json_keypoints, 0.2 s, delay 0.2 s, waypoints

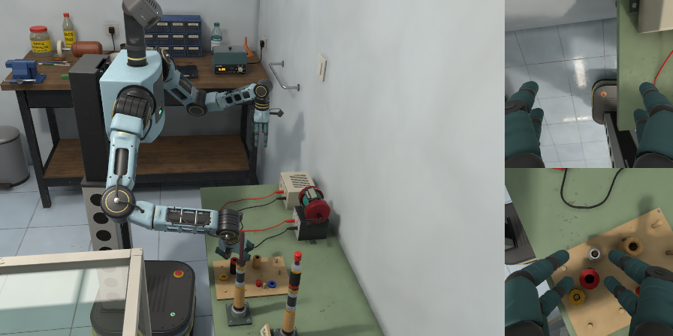R 392 -361 820, 13 43 -89, 95 -31 -1, 44, tips 19 -30 131, 19 30 131, -19 27 131, -19 -27 131. L 496 254 930, 0 0 -100, 0 -100 0, 112, tips 19 66 131, 19 -66 131, -19 -66 131, -19 66 131. Base. Camera 356 -1455 1810, 6 85 -52, 100 -4 5
{"right": {"points": [376.4, -412.6, 926.5, 361.9, -350.7, 819.8, 422.6, -370.3, 819.3], "thumb": [18.6, -30.0, 131.3], "index": [18.6, 30.0, 131.1], "middle": [-18.6, 26.9, 130.9], "ring": [-18.6, -26.9, 131.0]}, "left": {"points": [496.7, 254.1, 1050.3, 496.5, 188.3, 930.2, 496.4, 320.0, 930.3], "thumb": [18.6, 66.1, 131.0], "index": [18.6, -66.1, 131.0], "middle": [-18.6, -66.1, 131.0], "ring": [-18.6, 66.1, 131.0]}, "base": [0.0, 0.0, 0.000]}

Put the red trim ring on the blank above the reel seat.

{"right": {"points": [370.1, -432.1, 908.8, 363.7, -352.9, 814.0, 421.1, -371.9, 813.5], "thumb": [18.6, -28.0, 131.3], "index": [18.6, 28.3, 131.1], "middle": [-18.6, 26.9, 130.8], "ring": [-18.6, -27.0, 130.7]}, "left": {"points": [497.0, 253.7, 1050.2, 496.9, 187.9, 930.2, 496.7, 319.6, 930.2]}, "base": [0.1, -0.4, 0.001]}
